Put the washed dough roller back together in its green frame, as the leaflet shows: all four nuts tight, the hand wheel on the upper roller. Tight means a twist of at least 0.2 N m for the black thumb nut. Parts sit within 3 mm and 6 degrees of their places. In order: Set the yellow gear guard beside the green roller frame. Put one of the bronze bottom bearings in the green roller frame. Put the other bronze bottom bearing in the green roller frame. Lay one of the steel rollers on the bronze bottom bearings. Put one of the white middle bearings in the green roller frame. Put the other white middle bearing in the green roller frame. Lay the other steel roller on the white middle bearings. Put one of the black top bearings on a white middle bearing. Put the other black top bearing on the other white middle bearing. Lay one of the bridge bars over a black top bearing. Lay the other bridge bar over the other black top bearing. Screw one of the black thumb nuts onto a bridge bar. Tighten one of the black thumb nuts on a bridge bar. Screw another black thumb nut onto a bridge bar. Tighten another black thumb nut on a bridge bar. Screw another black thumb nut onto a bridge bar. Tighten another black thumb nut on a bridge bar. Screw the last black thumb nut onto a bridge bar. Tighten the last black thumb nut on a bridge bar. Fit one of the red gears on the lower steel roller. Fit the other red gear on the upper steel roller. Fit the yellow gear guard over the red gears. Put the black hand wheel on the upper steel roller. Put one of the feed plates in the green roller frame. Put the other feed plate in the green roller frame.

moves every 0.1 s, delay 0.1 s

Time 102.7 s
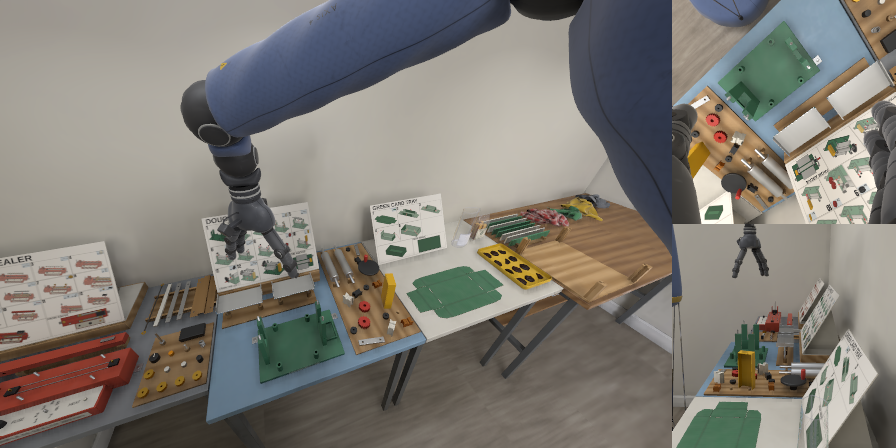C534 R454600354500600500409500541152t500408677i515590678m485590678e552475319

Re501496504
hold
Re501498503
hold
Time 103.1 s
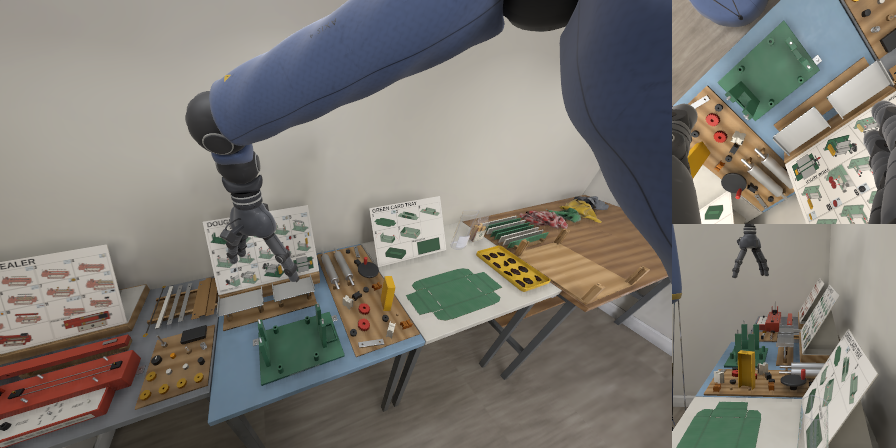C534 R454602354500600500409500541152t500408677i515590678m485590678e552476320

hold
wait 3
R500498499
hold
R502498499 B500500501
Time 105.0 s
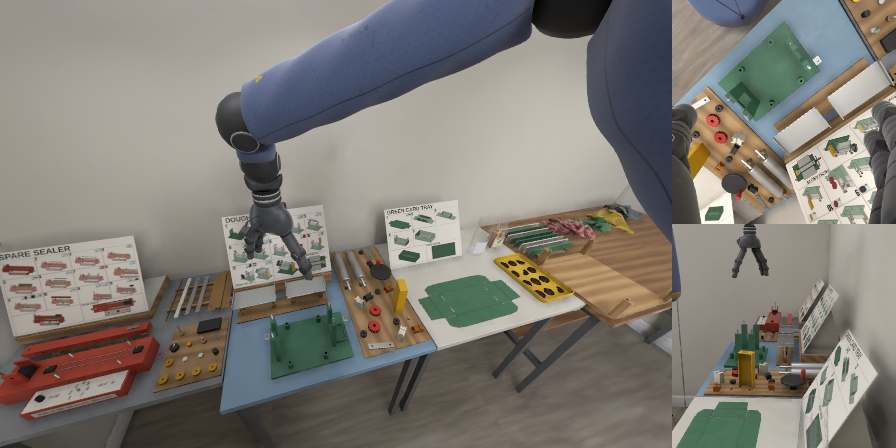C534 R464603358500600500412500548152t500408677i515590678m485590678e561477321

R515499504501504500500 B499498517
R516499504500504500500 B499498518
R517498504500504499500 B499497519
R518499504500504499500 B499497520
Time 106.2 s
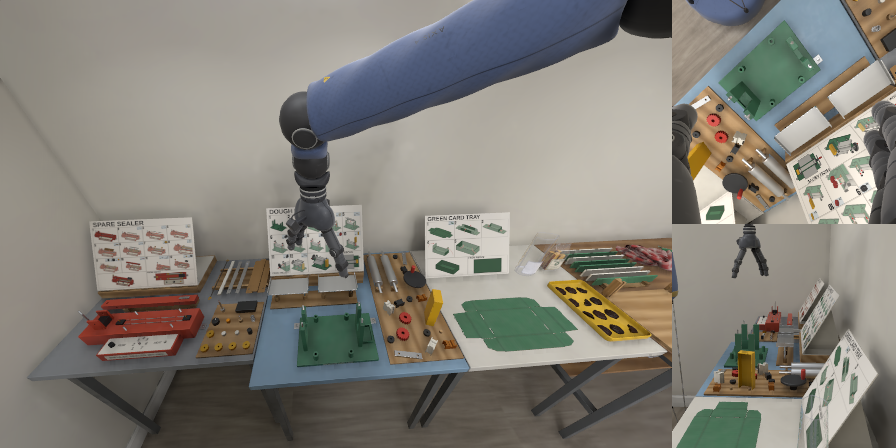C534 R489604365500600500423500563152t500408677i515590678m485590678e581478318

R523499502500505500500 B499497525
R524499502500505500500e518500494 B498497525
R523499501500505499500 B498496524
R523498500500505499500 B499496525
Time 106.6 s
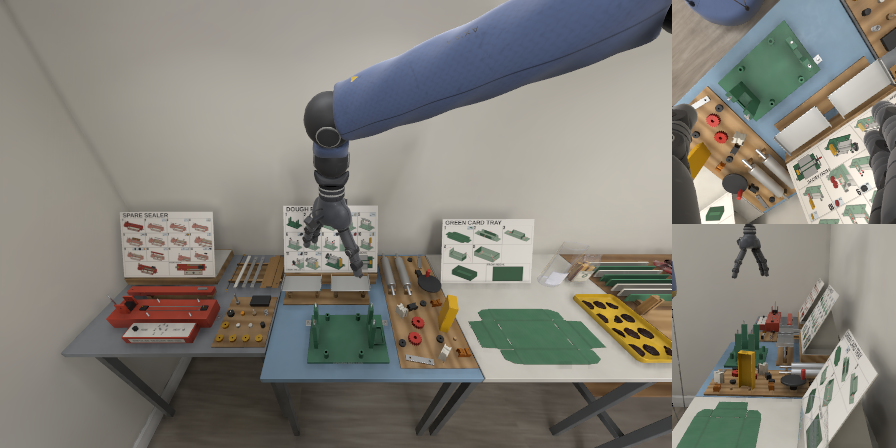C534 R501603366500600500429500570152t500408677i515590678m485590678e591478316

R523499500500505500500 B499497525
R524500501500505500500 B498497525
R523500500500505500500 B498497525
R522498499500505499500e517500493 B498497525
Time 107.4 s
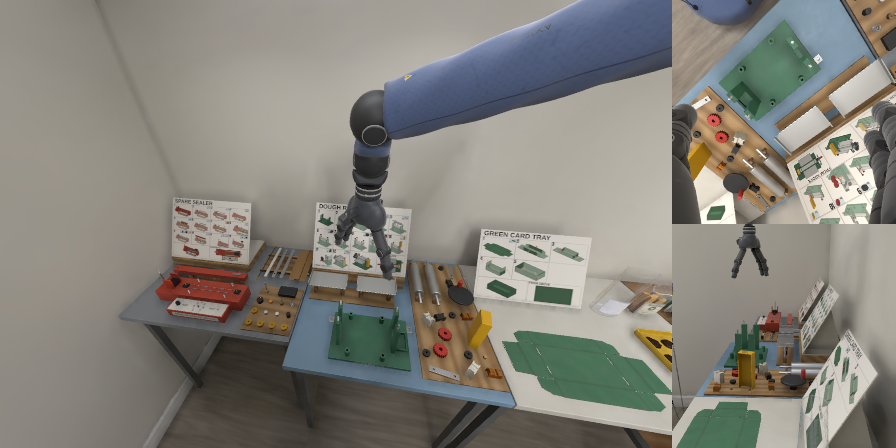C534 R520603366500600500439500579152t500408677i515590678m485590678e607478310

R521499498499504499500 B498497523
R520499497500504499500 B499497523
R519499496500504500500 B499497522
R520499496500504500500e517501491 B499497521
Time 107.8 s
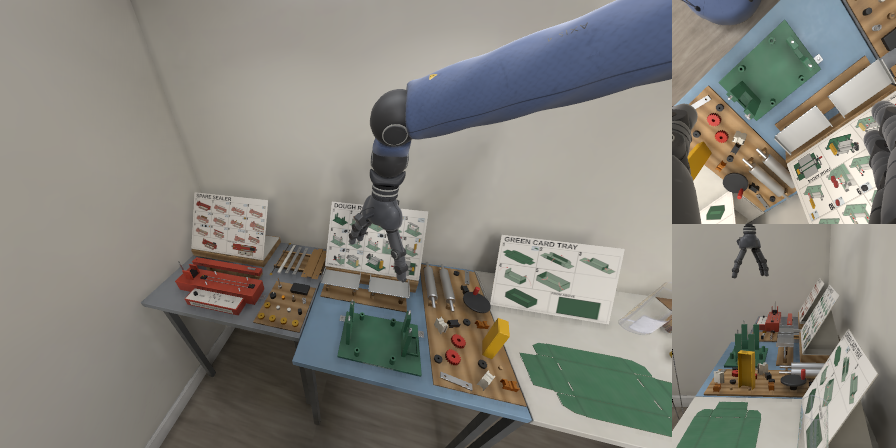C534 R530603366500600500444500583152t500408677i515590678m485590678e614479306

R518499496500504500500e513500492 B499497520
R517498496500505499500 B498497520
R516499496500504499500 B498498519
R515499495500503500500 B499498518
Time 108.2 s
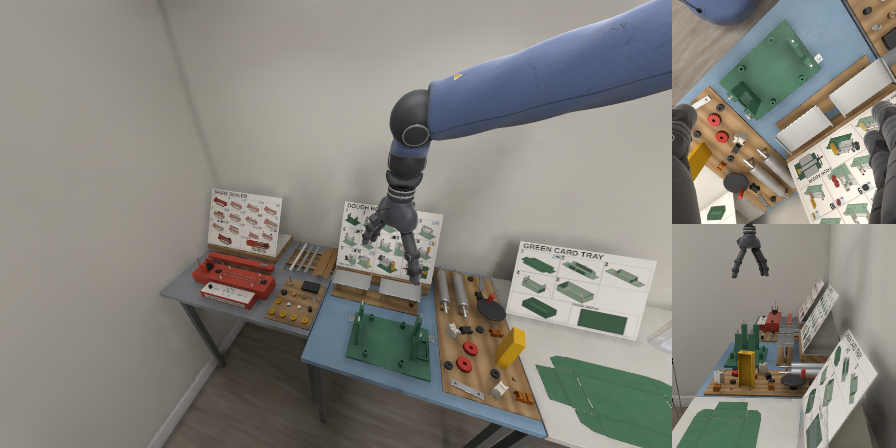C534 R539603364500600500451500587152t500408677i515590678m485590678e622479302

R514499495499503500500 B499498517
R515499496499504500500 B499498517
R513499496500503500500 B499498515
R512499496500503499500e509500493 B499498514
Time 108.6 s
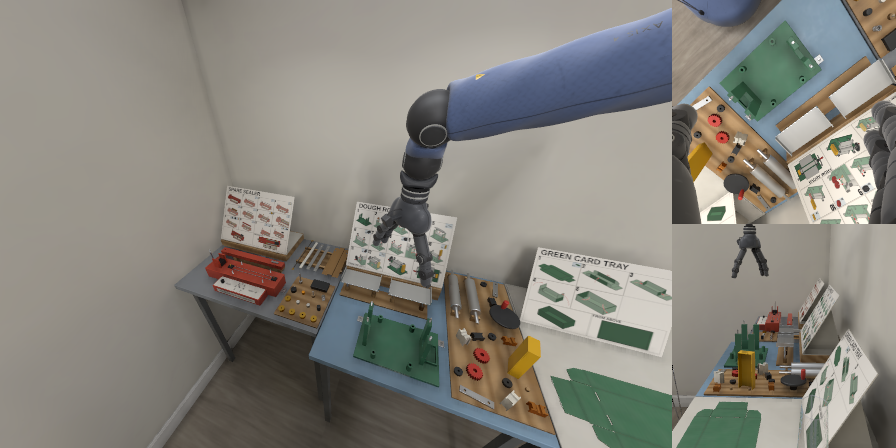C534 R546603362500600500455500589152t500408677i515590678m485590678e628481298

R510499496500503499500e507499493 B499498514
R509499496500502500500e508501494 B499498512
R508499496500502500500 B499499510
R507499497 B500499510
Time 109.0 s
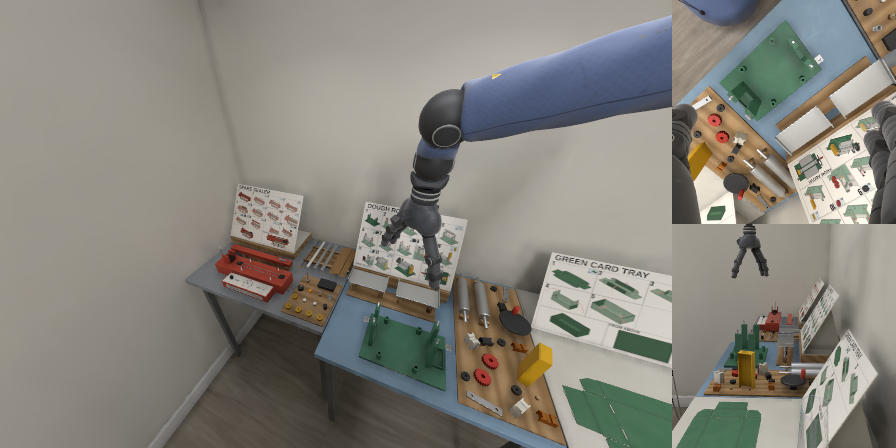C534 R551603361500600500458500591152t500408677i515590678m485590678e630480296

R506499497500502500500 B500499509
R505499498 B500499507
R504499498500501499500 B499499506
R502499498500501499500 B499499505
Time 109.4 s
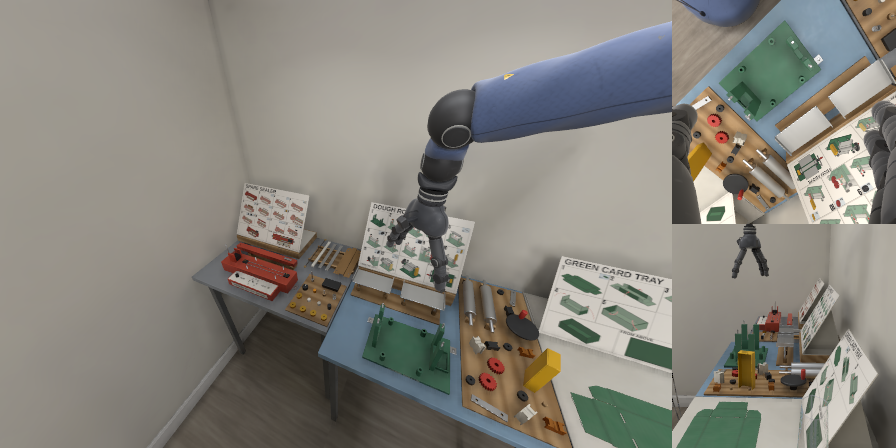C534 R554603360500600500460500592152t500408677i515590678m485590678e633480294

R500498498 B500500503
R500499499 B500500502
hold
R499499499
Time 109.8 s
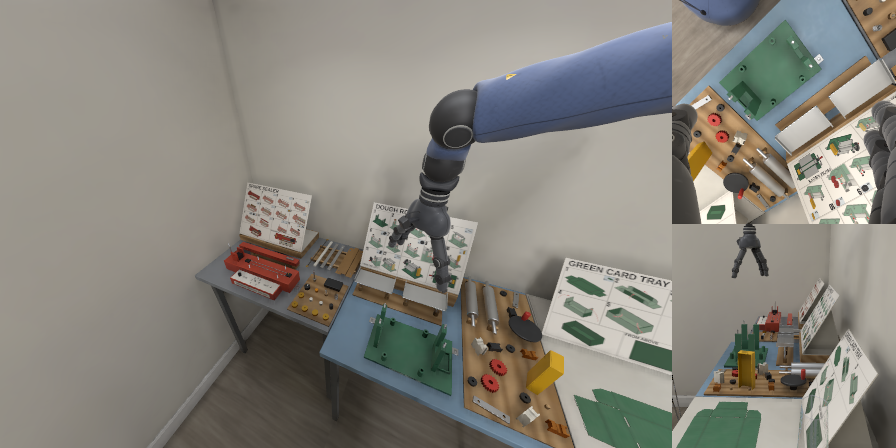C534 R555604360500600500461500592152t500408677i515590678m485590678e634480294

hold
hold
hold
R504501496500501500500t500504500i500496500m500496500
R511503491500503500500t500512500i500488500m500488500
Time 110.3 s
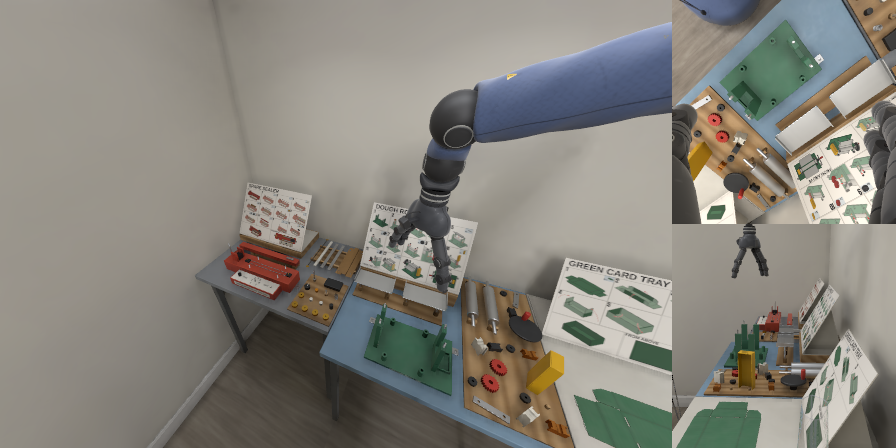C534 R555603360500600500461500592152t500408677i515590678m485590678e634481293

R516505488500504500500t500511500i500489500m500489500
R518505487500505500500t500510499i500490499m500490499
R520506486500505500500t500507499i500490499m500490499e518506486
R521507484500506500500t500506500i500489500m500489500e519505484
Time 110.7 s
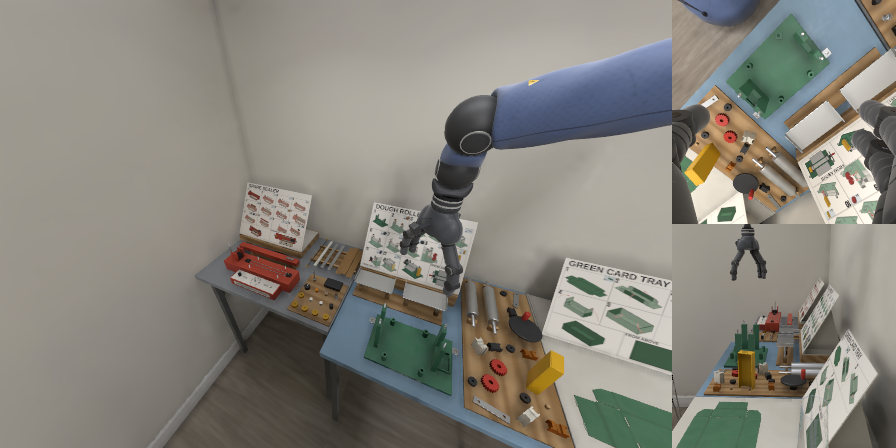C534 R561606356500600500466500594133t500421677i515577678m485577678e640483289

R523507483500506499500t500506500i500488500m500488500
R523507483500506499500t500507500i500488500m500488500
R524508483500506500500t500508500i500488500m500488500
R525508483500507500500t500508500i500488500m500488500e522510479
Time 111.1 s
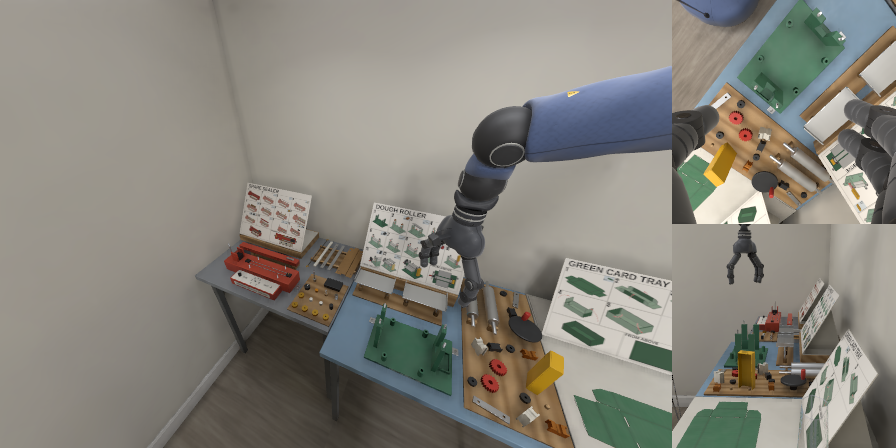C534 R572609349500600500474500597110t500430677i515562678m485562678e649485282

R525507482499507500500t500508500i500488500m500488500e520508479
R523506483499506500500t500509500i500488500m500488500e519509480
R523508483500506499500t500509500i500488500m500488500e520510479
R524508483500506499500t500510500i500488500m500488500e520511478
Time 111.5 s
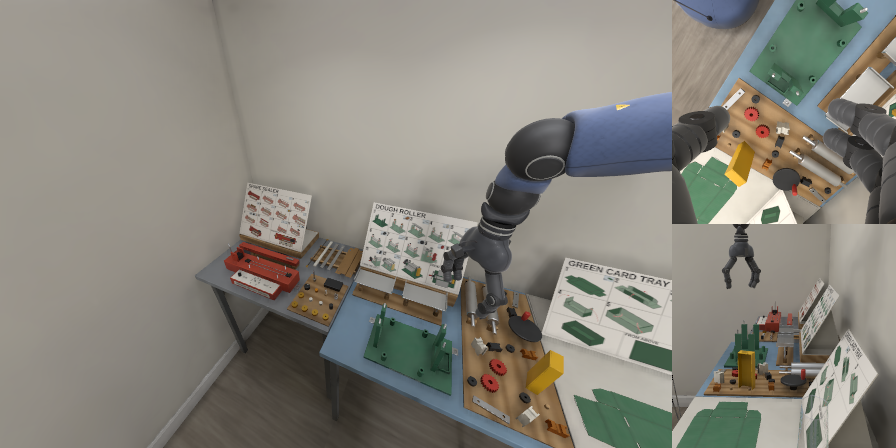C534 R583613342500600500484500599085t500440677i515548678m485548678e658488273

R524507483500506500500t500510500i500488500m500488500e520511477
R524507483500506500500t500511500i500488500m500488500e520511476
R524508483500507499500t500512500i500489500m500489500e519511476
R524508483500507499500t500512500i500495500m500495500e518512476
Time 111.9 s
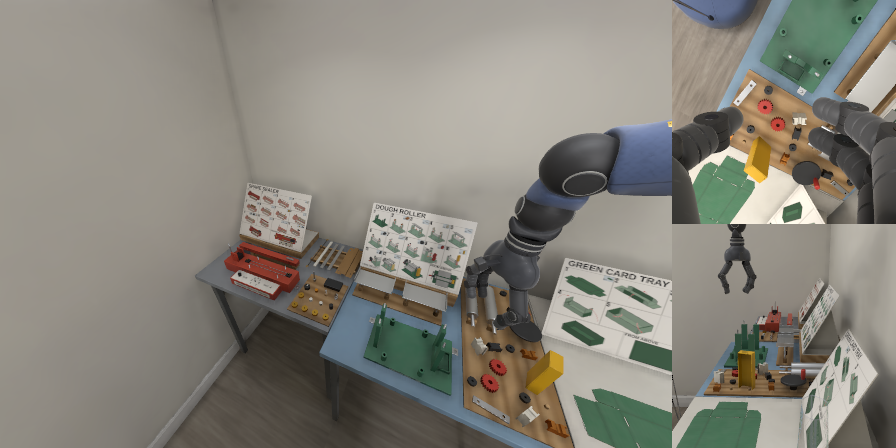C534 R594617335500600500493500600058t500453677i515533678m485533678e666493263

R524507483499506500500t500512500i500496500m500496500e517512475
R524507483499506500500t500512500
R524507483500506499500t500502499i500496499m500496499
R524507483500506499500t500508497i500492498m500492498
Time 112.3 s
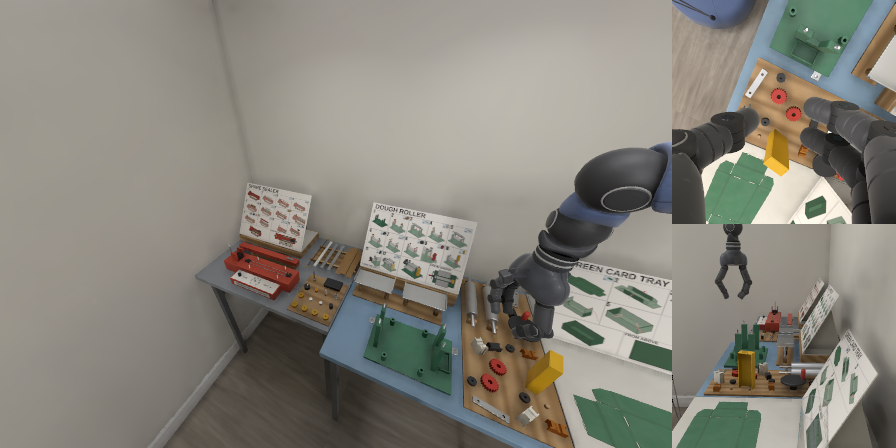C534 R607621327500600500504500600034t500469677i515526678m485526678e675499249

R524507483500506499500t500503500i500499500m500499500e515513473
R524508483500506499500t500509498i500496499m500496499e513512473
R524507483500507500500t500499501i500504501m500504501e513513471
R523507483500507500500t500499501
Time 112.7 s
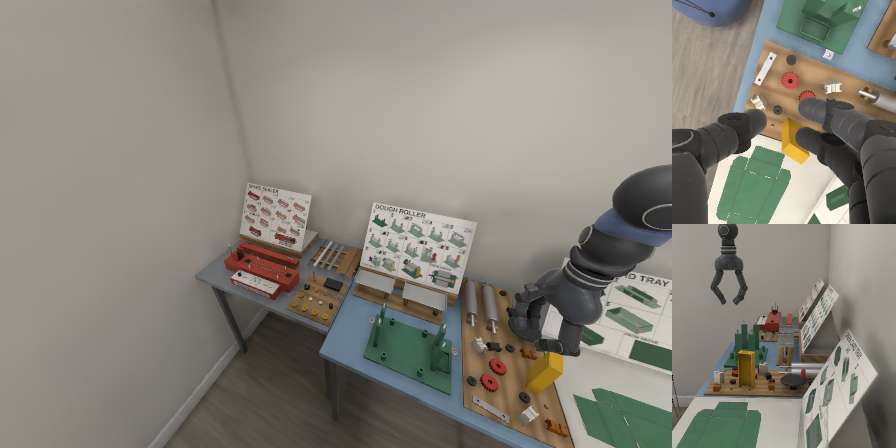C534 R617625321500600500512500599025t500474675i515522677m485522677e679502241

R524507483500506499500
R524508483500506499500
R523508484500506499500e510515473
R523510484499506500500e509514474
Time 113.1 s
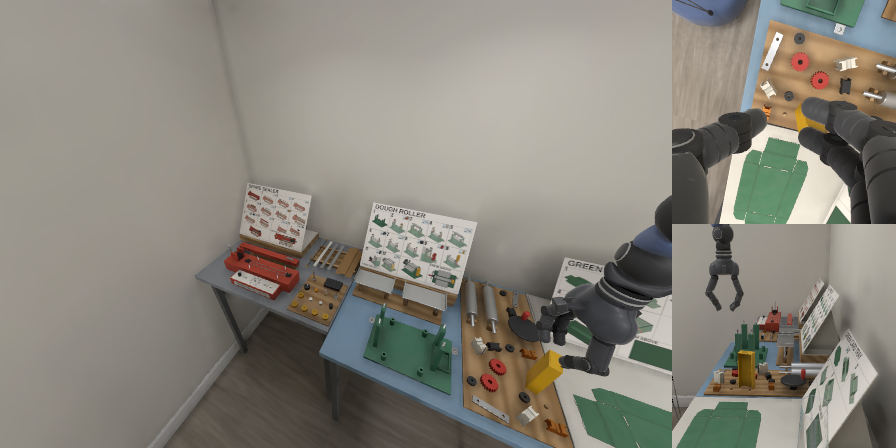C534 R629629313500600500523500597029t500473676i515525678m485525678e686510226

R522511485500506500500
R521513484500506499500
R520515485500505499500
R518517487500505499500
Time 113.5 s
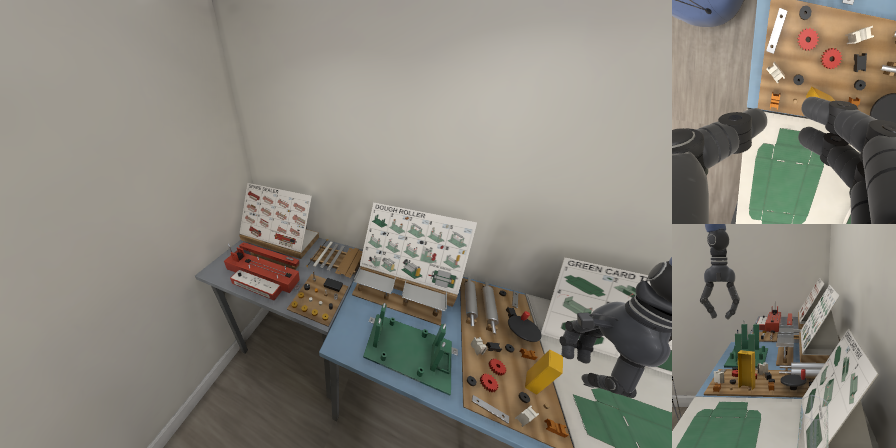C534 R638634307499600500530500595030t500473676i515525678m485525678e688515218

R516519488500504499500e505516484
R515520489500504499500e504514486
R512521491500504500500e504517489
R509523493500503500500e506524490
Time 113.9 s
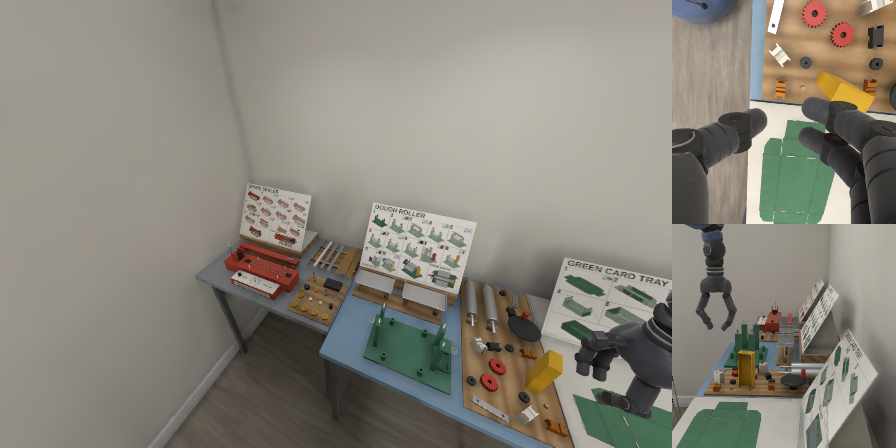C534 R646643302500600500537500593030t500473676i515525678m485525678e690522211

R507525494e506528492
R506525495500501499500e505524495
R503525496501502499500e504524496
R501525497e504526496
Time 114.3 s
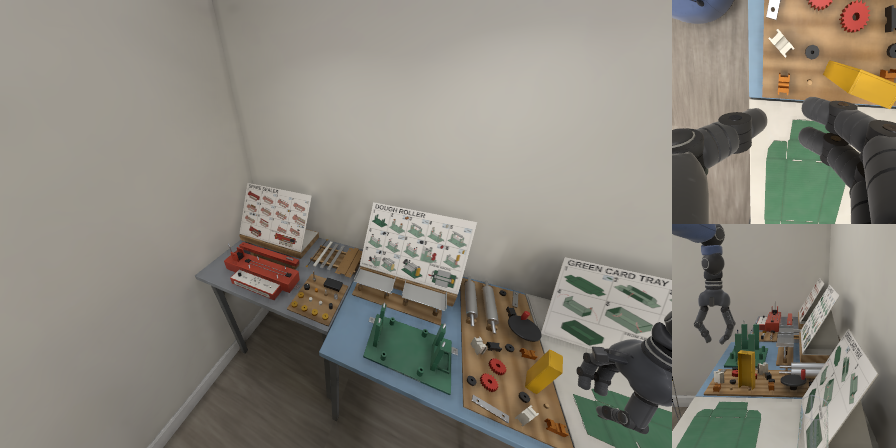C534 R650654300500600499539501592030t500473676i515525678m485525678e692531209

R500525497
R500525499
R499524500e502518502
R499525499500500500500e503524499
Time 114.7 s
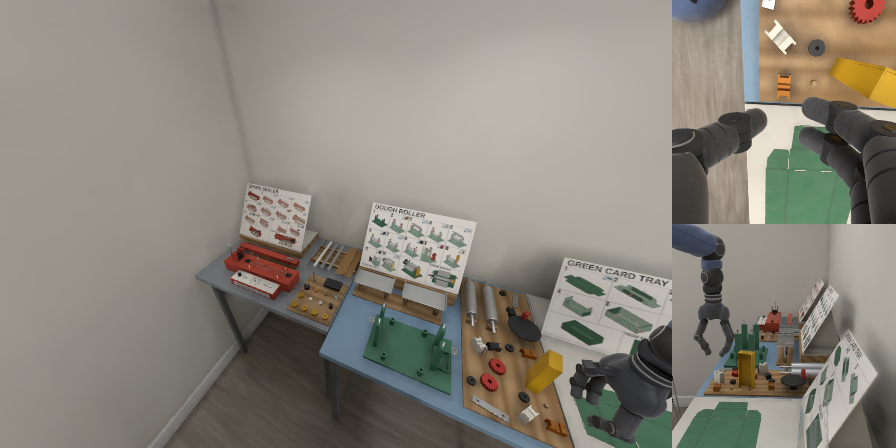C534 R651667300500600500541500591030t500473676i515525678m485525678e694541210

R499524498
R499524499e502518500
R498521500e502521498
R498518500
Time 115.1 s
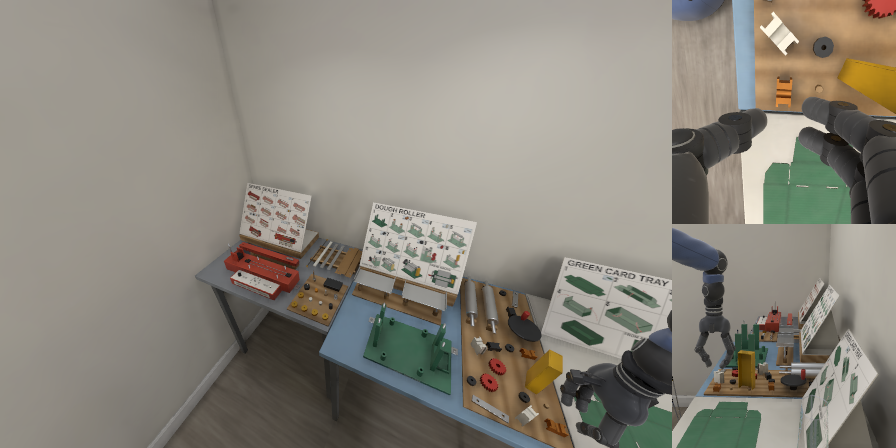C534 R651678299500600499541501591030t500473676i515525678m485525678e695550212

R499515499
R499512499
R498506499
hold
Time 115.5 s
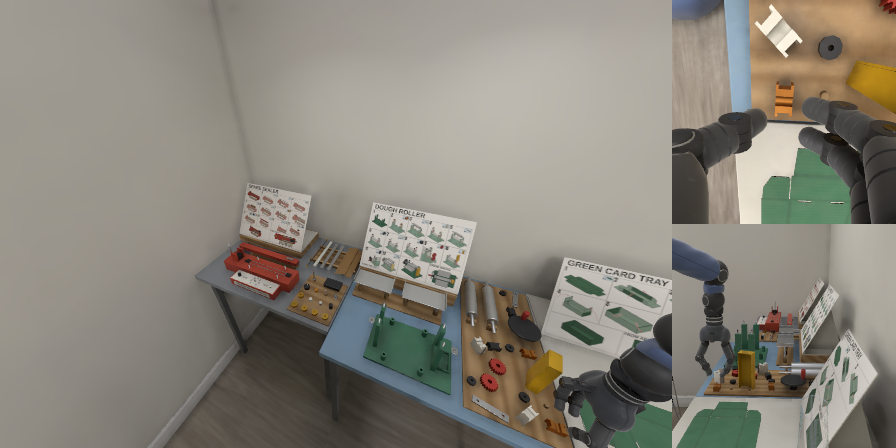C534 R651685299500600499541501591030t500473676i515525678m485525678e695552213

hold
hold
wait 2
R498497500
hold
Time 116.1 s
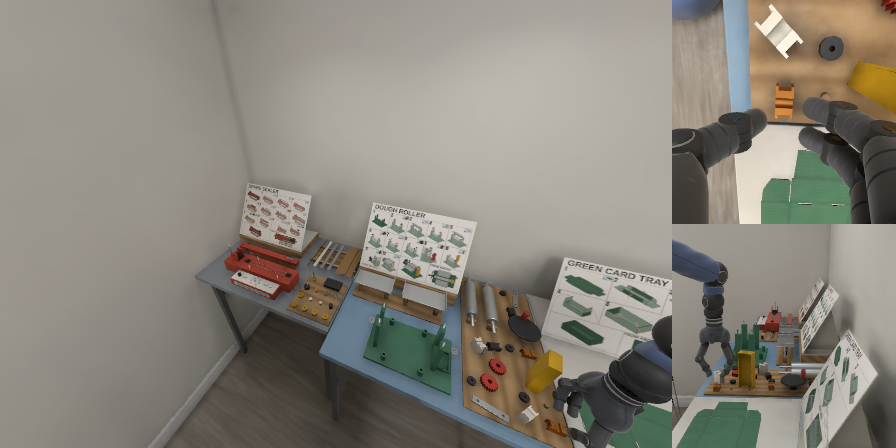C534 R651685299500600500541500591030t500473676i515525678m485525678e695553213

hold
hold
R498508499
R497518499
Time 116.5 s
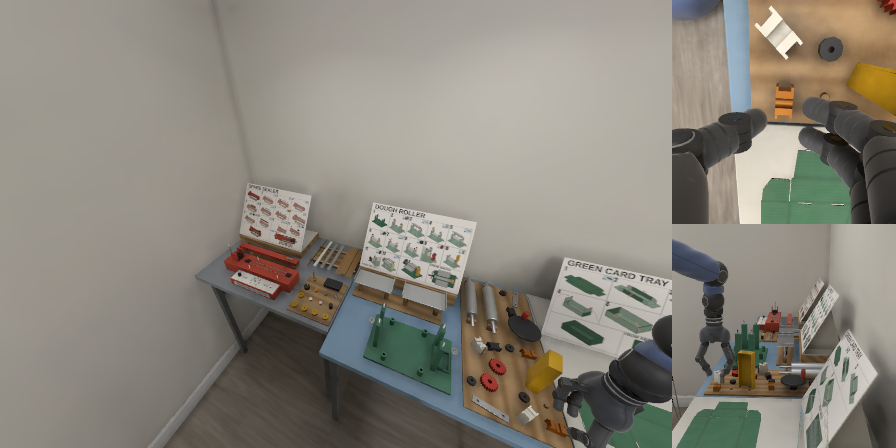C534 R651685299500600500541500591030t500473676i515525678m485525678e695553213

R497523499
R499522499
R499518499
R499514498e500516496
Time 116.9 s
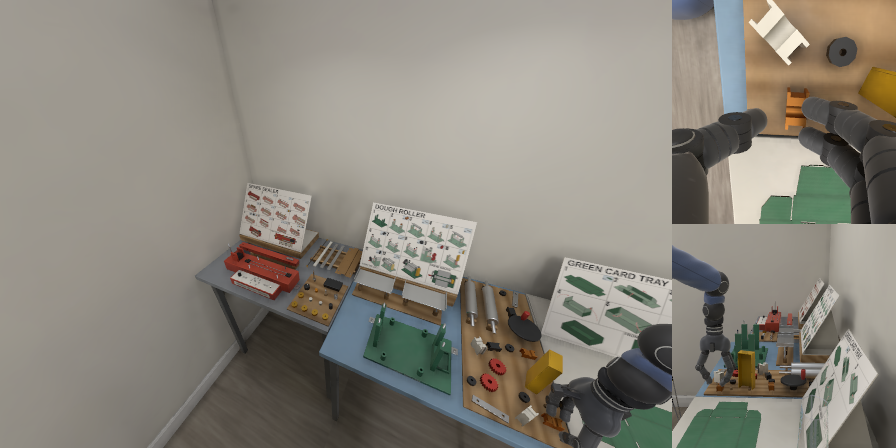C534 R651694300500600500540500591027t500473676i515523676m485523676e695557215

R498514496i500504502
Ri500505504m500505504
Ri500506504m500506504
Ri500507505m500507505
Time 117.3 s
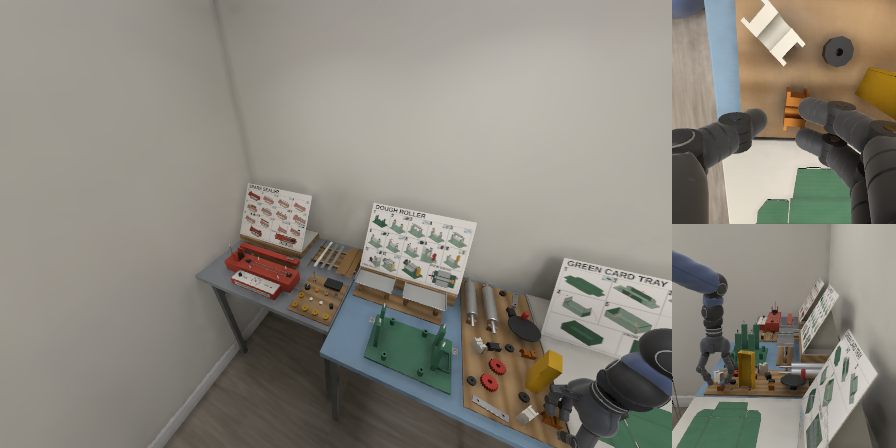C534 R652695301501600502541497591026t500473676i515522675m485522675e696560214

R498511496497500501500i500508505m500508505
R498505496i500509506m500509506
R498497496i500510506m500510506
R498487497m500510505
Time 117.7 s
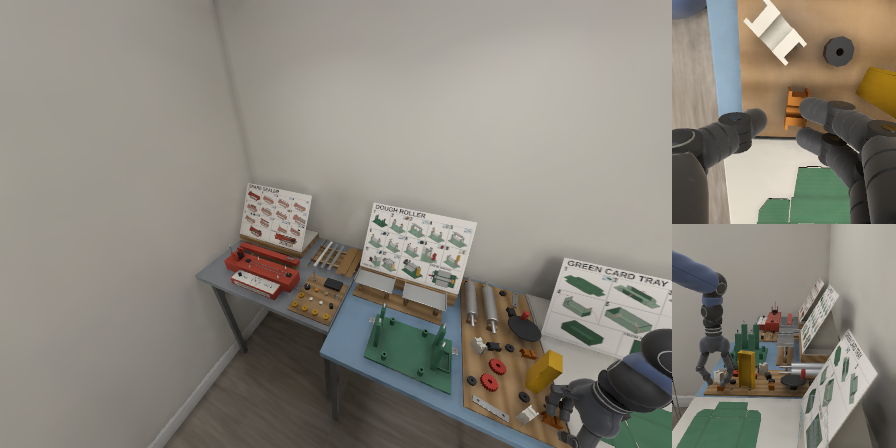C534 R651693300501600502541498591030t500473676i515526679m485525679e696559213

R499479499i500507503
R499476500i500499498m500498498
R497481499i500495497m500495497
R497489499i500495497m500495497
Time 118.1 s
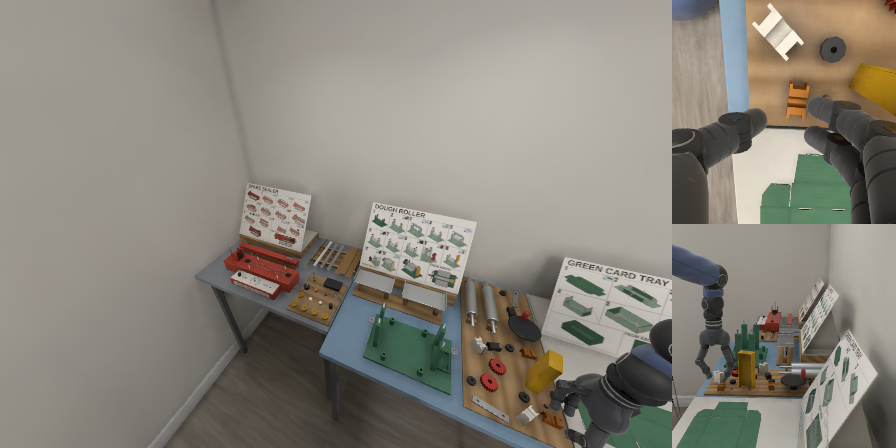C534 R651685299500600500541500591033t500473676i515528679m485528679e695557211

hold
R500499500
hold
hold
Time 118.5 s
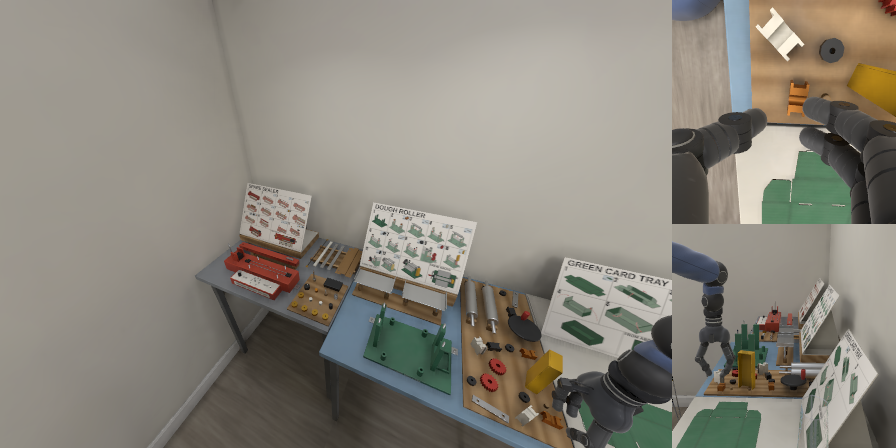C534 R651685299500600500541500591031t500473676i515526678m485526678e695556211

hold
R498487499t500491500i500508500m500508500e500493496
R498474500t500483500i500517500m500517500
R499461501t500482500i500518500m500518500
R499454503500501500500
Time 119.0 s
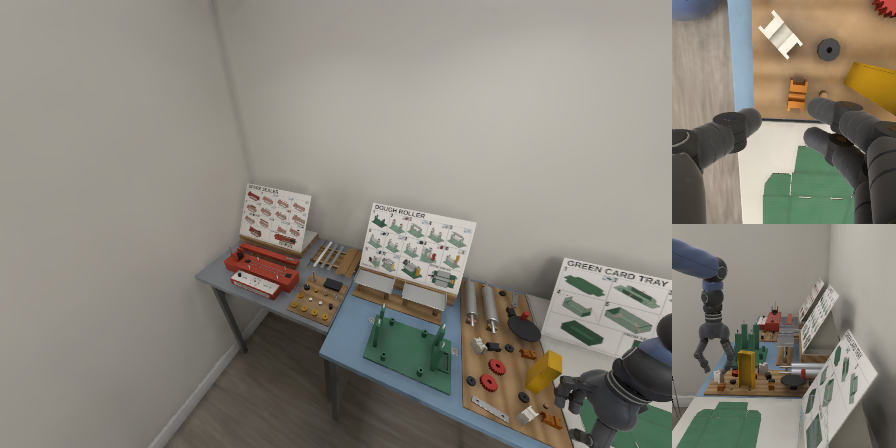C534 R651678299500600500541500591053t500461677i515537678m485537678e695553208

R501452512500503500500
R502457522499506500500e499482513
R504468534499510500500e497479529
R506477544499512500500e496476538
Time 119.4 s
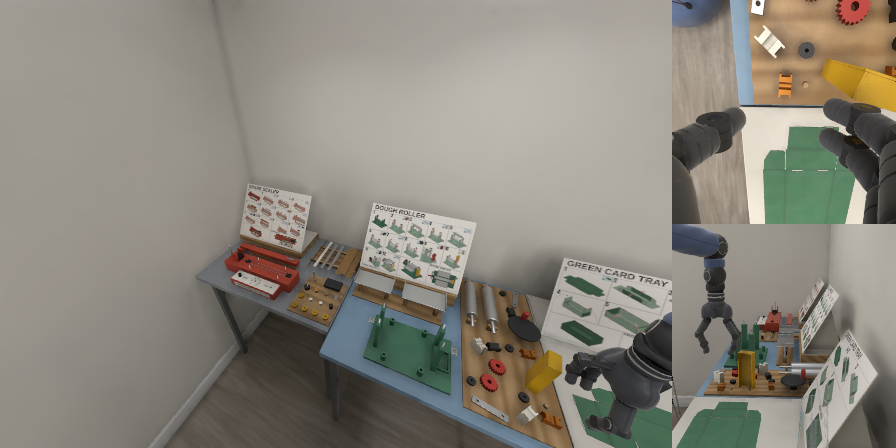C534 R651661304500600501545499589069t500453676i515545678m485545678e695548210

R507485547499513500500e494478543
R506491542500512499500e494487538
R504502528501508499500
R501510514501505500500
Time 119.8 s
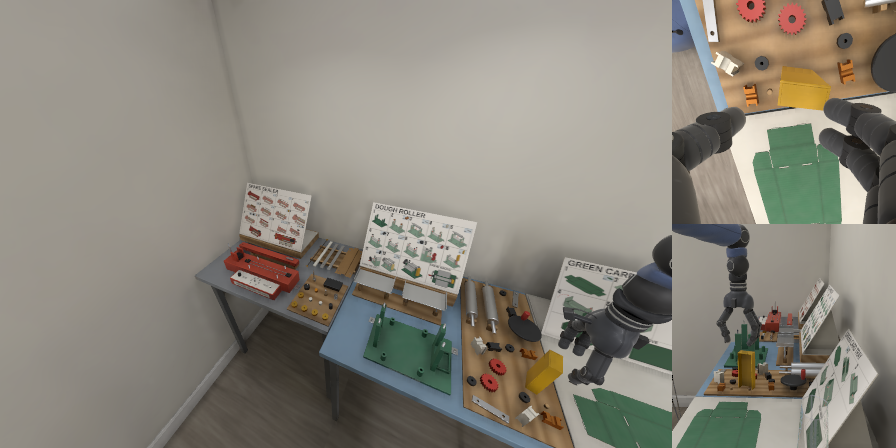C534 R655654322500600499561501579069t500453676i515545678m485545678e692538227

R500509504
hold
hold
hold
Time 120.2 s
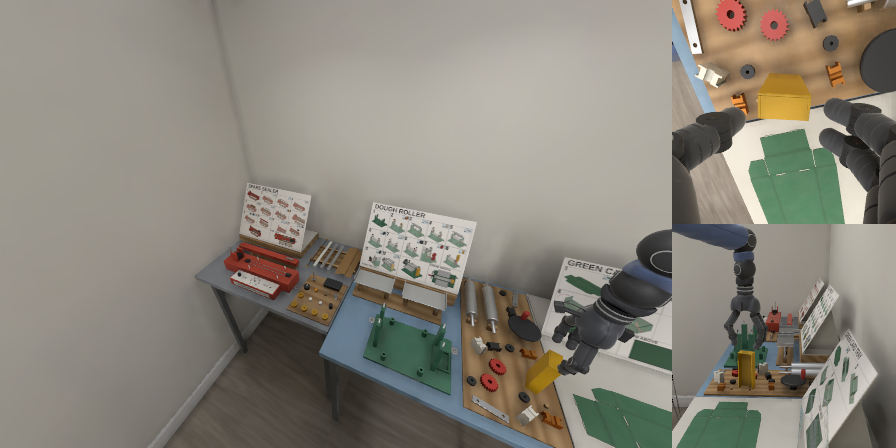C534 R655657327500600500564500577069t500453676i515545678m485545678e692539230

R498508499500500499500
R498517499
R498522499
R498521499
